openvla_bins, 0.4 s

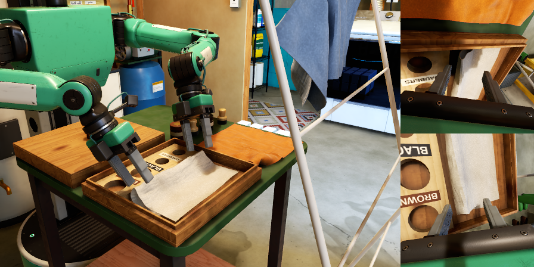R -135 96 732, 49 82 28, 72 -21 -66, 57. L -3 29 885, 18 98 -8, 71 -18 -67, 56. Base. Camera 435, -1 -92 -39

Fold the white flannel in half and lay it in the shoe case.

164 98 164 146 121 149 131 167 98 169 144 120 147 131 128 128 128
